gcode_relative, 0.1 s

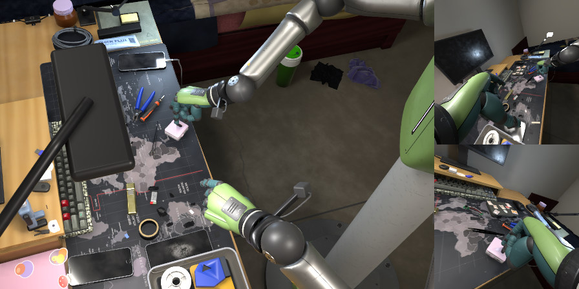R 659 -23 47, 27 22 -94, 96 -13 25, 0, tips 21 45 80, 17 48 125, 6 44 74, -10 40 66, -23 39 60. L 455 276 248, 20 -41 -89, -92 25 -31, 62, tips 15 6 124, 15 -99 125, 7 -44 74, -10 -40 66, -22 -39 60. Camera 396 734 1144, 10 -54 -83, -96 -28 7

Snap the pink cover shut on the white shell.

T1 G91 G1 X-0.3 Y-0.2 Z-2.8 A-1.6 B-1.5 C0.8 S0.0
T2 G91 G1 X0.0 Y0.0 Z0.0 A0.0 B0.0 C0.0 S61.6
